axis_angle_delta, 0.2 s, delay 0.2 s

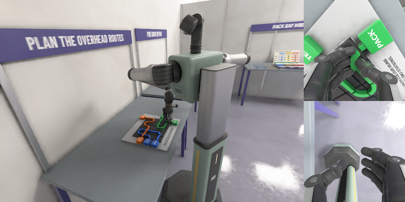R 278 -458 963, -4 -4 -100, -62 -78 5, 26, tips 0 -23 145, 23 21 146, 0 21 146, -23 21 146. L 292 16 870, 5 0 -100, -98 18 -5, 6, tips 0 10 143, 23 -7 146, 0 -14 147, -23 -7 146. Base. Camera -557 706 1550, 77 -48 -41, -55 -83 -6

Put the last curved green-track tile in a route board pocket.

right position: 0.0 0.0 0.0; gripper: 2.6; thumb: 0.0 0.0 0.0; index: 0.0 0.0 0.0; middle: 0.0 0.0 0.0; ring: 0.0 0.0 0.0
left position: 0.0 0.0 -1.3; rotation: -0.55 -0.72 -0.43 0.1; gripper: 0.0; thumb: 0.0 -1.8 -0.9; index: 0.0 1.1 -0.5; middle: 0.0 1.2 -0.5; ring: 0.0 1.0 -0.4
base: 0.0 0.0 0.0
